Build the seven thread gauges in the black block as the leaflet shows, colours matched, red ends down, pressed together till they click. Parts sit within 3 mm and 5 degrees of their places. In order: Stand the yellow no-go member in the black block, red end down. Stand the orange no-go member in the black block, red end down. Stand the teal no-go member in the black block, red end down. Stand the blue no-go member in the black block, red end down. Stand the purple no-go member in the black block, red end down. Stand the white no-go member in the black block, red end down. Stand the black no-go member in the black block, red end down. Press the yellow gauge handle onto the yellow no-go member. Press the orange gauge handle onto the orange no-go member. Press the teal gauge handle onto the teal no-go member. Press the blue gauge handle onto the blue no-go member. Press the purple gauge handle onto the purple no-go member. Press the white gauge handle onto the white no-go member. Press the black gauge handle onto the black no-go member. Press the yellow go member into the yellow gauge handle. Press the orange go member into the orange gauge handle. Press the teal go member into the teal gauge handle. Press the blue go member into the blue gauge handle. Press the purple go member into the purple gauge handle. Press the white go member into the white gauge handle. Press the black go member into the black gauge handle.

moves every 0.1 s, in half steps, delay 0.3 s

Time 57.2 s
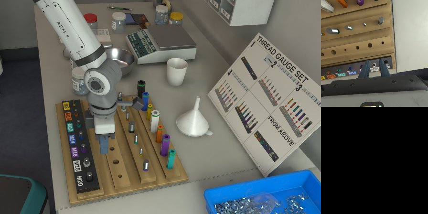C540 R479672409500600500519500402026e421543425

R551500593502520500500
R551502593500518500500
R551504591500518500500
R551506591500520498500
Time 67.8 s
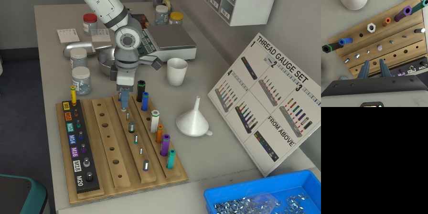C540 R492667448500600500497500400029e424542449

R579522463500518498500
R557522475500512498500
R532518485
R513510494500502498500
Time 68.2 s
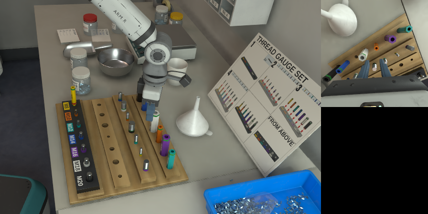C540 R512671439500600500483500401029e435556444

hold
hold
hold
hold
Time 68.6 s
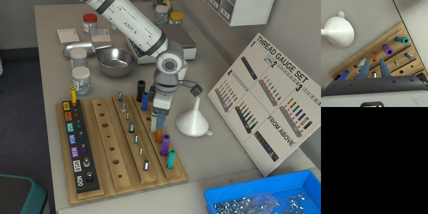C540 R518674436500600500479500402029e440564442

hold
R498506500
R498514500
R500526500
R500536500
R500542500
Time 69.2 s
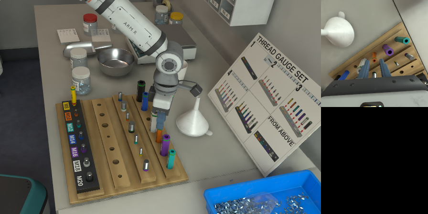C540 R518675436501600500479500402029e440564442

R500540500
R500530500
R500520500
hold
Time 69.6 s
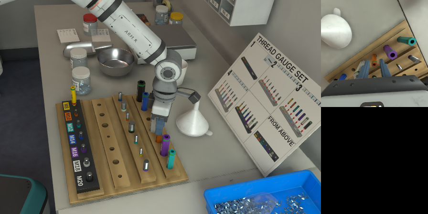C540 R518682436500600500479500402029e442568442

hold
R500498500500500500471
R498500500
hold
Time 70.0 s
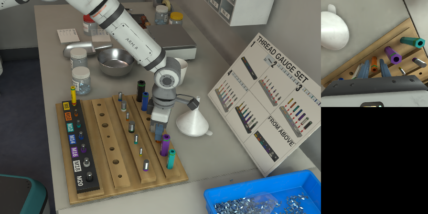C540 R518686436500600500479500402029e444571441

hold
hold
hold
hold
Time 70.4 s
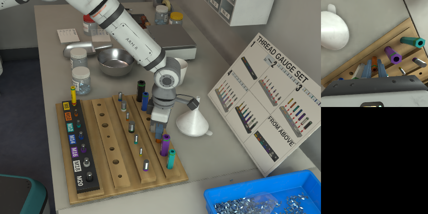C540 R518686436500600500479500402016e444571442

hold
R500484500
R500468500
R498446500
R490436504500498500500
R463440512500492502500
R434454520500484502500
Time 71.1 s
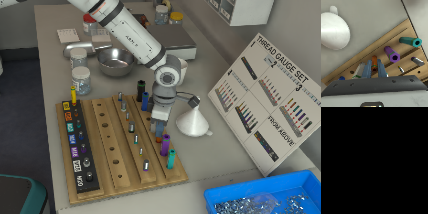C540 R518683436500600500479500402015e443569442

R409468526500480500500
R395480530500478500500
R389490531500476500500
R389494531500476502500
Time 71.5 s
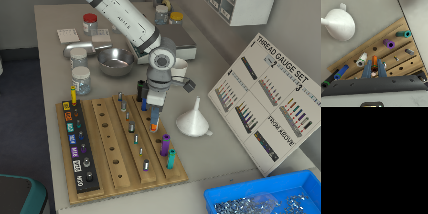C540 R511672439500600500484500401015e436557443

R389498531500476502500
R390502533500476502500
R390506533500476500500
R389508531500476500500
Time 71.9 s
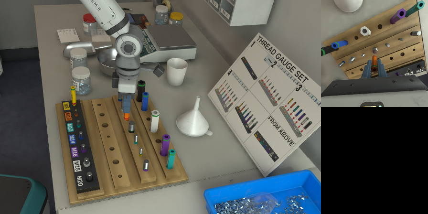C540 R488669445501600500501500400015e424542446

R395510530500476502500
R407512527500480502500
R432512521500486502500
R457510513500490500500
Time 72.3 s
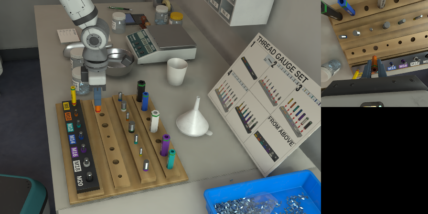C540 R465670452501600500519500402015e414533450

R481506505
R494502501
hold
R500500500
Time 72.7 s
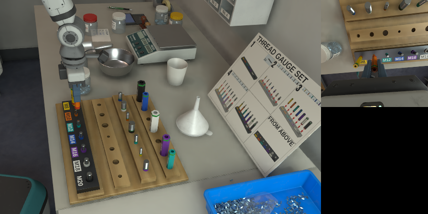C540 R450673457500600500530500405015e409530453

hold
R500502500
R500504500
R500506500
R500510500
R500512500
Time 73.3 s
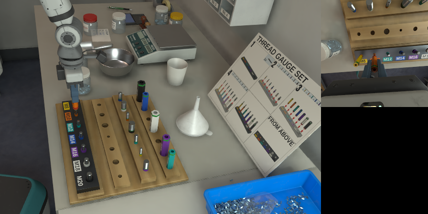C540 R449673457500600500531500405015e409530453

R500512500
R500510500
R498510500
R500512500
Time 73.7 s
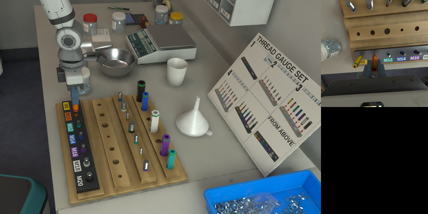C540 R449676457500600500531500405015e411532453

R500512500
R500512500
R500510500
R500510500
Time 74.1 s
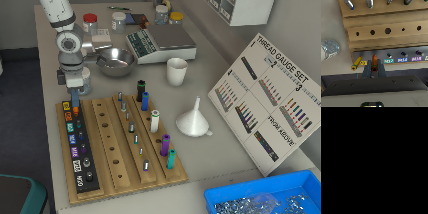C540 R449678457500600500531500405015e413533454

R500514500
R500516500
R500516500
R500500500
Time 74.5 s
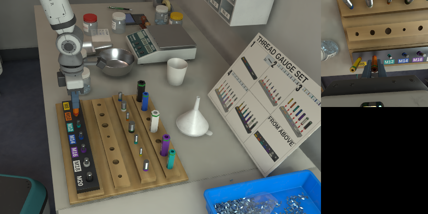C540 R449679457501600500531500405015e415534454

hold
hold
hold
hold
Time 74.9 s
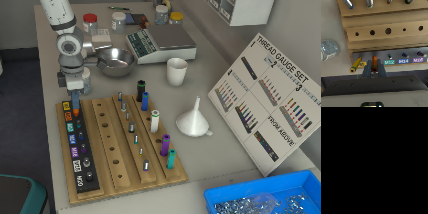C540 R450680457501600500531500405015e415535454

hold
R498498500500500500516
hold
hold
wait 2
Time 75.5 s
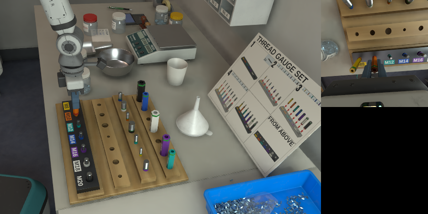C540 R449680457501600500531500405019e415535454

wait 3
R500486500
R500466500
R500440500
R502426498
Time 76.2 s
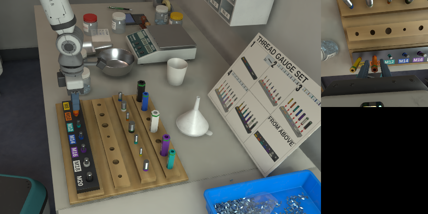C540 R449680457500600500531500405031e415534454

R511436492500502500500
R526458484500506502500
R556482467500512502500
R580498453500516500500
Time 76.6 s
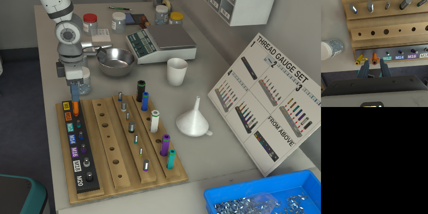C540 R450669457501600500531500405031e405528453

R595506445500518500500
R598508442498518500500
R598510440498520500500
R598512440500520500500
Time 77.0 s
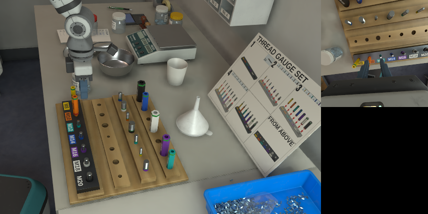C540 R460663451500600501523500403031e406528449

R600512442500520498500
R600512442500520498500
R598514442500520498500
R600516440500520498500
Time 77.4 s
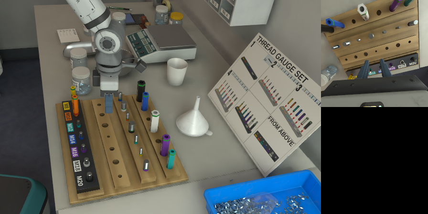C540 R480665438499600500509500400031e419537443

R600516440500520498500
R598516442500518500500
R593518445498518500500
R583518451498516498500
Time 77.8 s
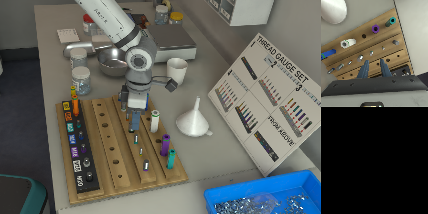C540 R501668426500600501495501400031e430550436

R563516464500512498500
R539512478500508498500
R517506491
hold
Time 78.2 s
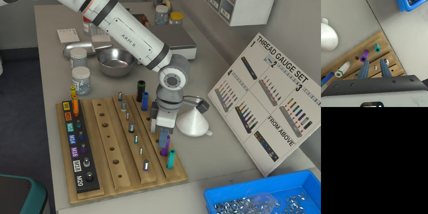C540 R521672414499600500482500402031e441568430

R500500500
hold
hold
R500504500
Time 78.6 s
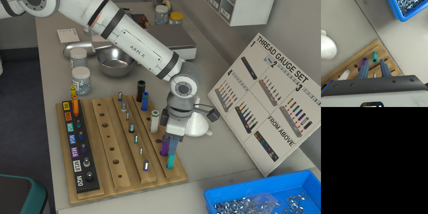C540 R526674411500600500478500402031e444575428

R500512500
R500526500
R500536500
R500542500
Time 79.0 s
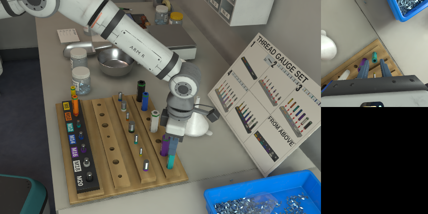C540 R526674411500600500478500402031e444575428

R500540500
R500530500
R500518500
R498510500
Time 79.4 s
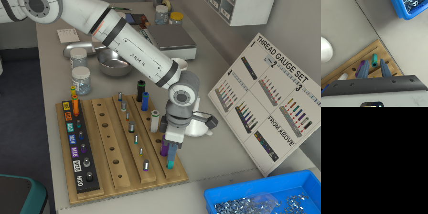C540 R526681411500600500478500402031e445579428

hold
hold
R500498500500498500469
hold
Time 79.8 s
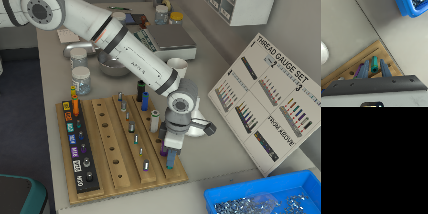C540 R526686411500600500478500402031e446582428

R500498500500500500500
hold
hold
hold
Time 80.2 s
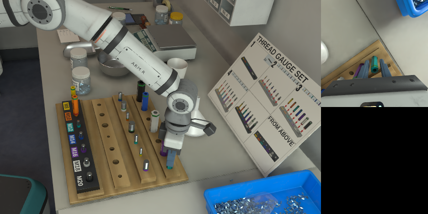C540 R526686411500600500479500402025e446582428

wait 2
R500486500
R500470500
R498452500
R492444503
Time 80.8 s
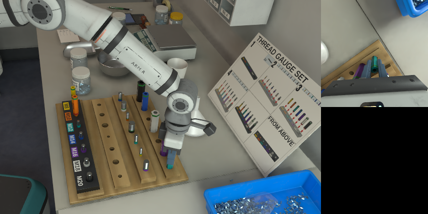C540 R526686411500600500479500402017e446582428

R474448512500494500500
R445462525500488500500
R421474537500484500500
R405480543500480502500
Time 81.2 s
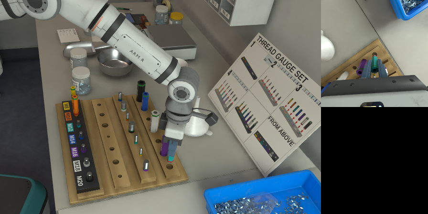C540 R525676411500600500479500402017e444576428

R398484544500480502500
R398488544500480502500
R396490546500478502500
R396494548500478502500
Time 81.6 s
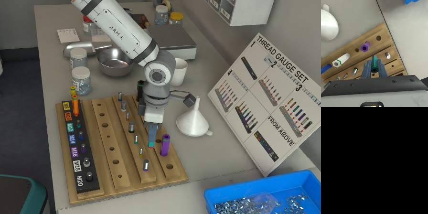C540 R508671419500600500492500400017e436559432

R396496546500478500500
R398498546500478500500
R398500546500480502500
R398502546500480502500
